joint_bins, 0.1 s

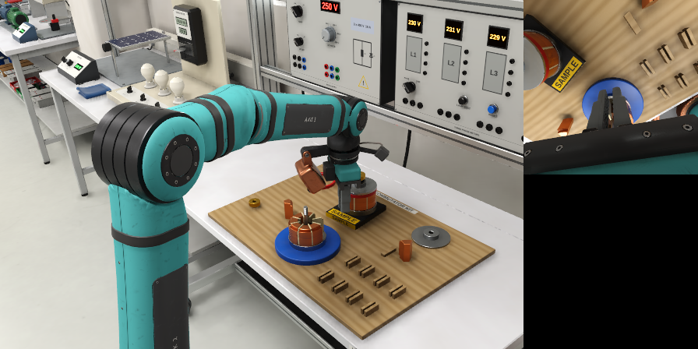R joints -28 6 105 1 69 -134, 620 299 121, -1 1 -100, -32 -95 0, 9. Camera 30 -612 796, 35 81 -47, 90 -44 -9

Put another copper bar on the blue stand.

136 130 128 127 125 129 73
